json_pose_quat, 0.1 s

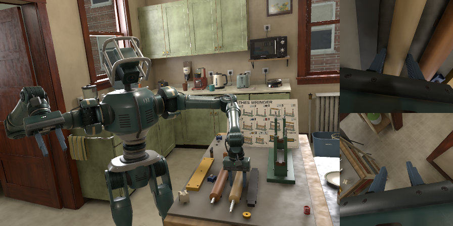R 531 -386 388, 62 17 -76, 26 -97 0, 45. L 498 317 38, 0 1 -100, -71 -70 -1, 47. Base. Camera 1409 -360 655, -90 38 -23, 41 91 -10
{"right": {"position": [0.531, -0.386, 0.388], "rotation": [0.045, -0.931, -0.123, -0.341], "gripper": 0.045}, "left": {"position": [0.498, 0.317, 0.038], "rotation": [0.004, -0.923, 0.386, 0.000], "gripper": 0.047}, "base": [0.000, 0.000, 0.000]}

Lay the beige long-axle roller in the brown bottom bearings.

{"left": {"rotation": [0.002, -0.923, 0.386, 0.000], "gripper": 0.043}}
